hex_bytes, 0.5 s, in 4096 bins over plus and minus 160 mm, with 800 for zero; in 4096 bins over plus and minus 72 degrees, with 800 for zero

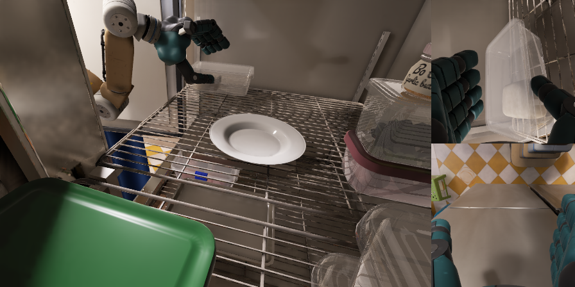R -524 80 46, 0 100 0, 24 0 97, 156, tips 0 -96 181, 43 93 184, 14 93 184, -14 93 184, -43 93 184. L -7 139 670, 78 43 46, -14 83 -54, 74, tips 0 55 181, 43 -45 183, 14 -45 183, -14 -45 183, -43 -45 183. Camera 1515, 3 55 83, 100 -6 0

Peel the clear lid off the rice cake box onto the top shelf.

8088048028008007FF00080080080080080080080080080080080080080080080078F78C87F8007FF7FF95E80079D7F6800800800800800800800800800800800800
